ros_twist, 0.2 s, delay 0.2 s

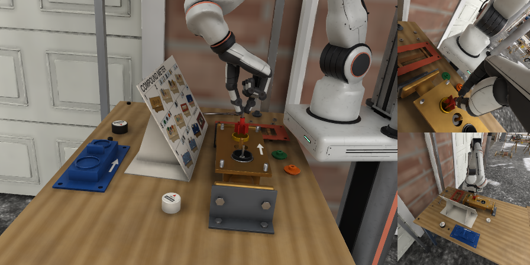R 389 96 197, -4 0 -100, -98 -18 4, 0, tips 21 55 177, 24 78 178, 9 63 95, -14 59 85, -31 57 77. Base. Camera 647 993 516, -13 -91 -40, -99 12 6

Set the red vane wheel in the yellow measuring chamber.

twist: {linear: {x: 0.000, y: 0.000, z: -0.026}, angular: {x: 0.00, y: 0.00, z: 0.00}}
gripper: {position: 0.000}
thumb: {thumb_x: 0.000, thumb_y: 0.000, thumb_z: 0.000}
index: {index_x: 0.000, index_y: 0.000, index_z: 0.000}
middle: {middle_x: 0.000, middle_y: 0.000, middle_z: 0.000}
ring: {ring_x: 0.000, ring_y: 0.000, ring_z: 0.000}
little: {little_x: 0.000, little_y: 0.000, little_z: 0.000}
cmd_vel: {linear: {x: 0.000, y: 0.000}, angular: {z: 0.00}}
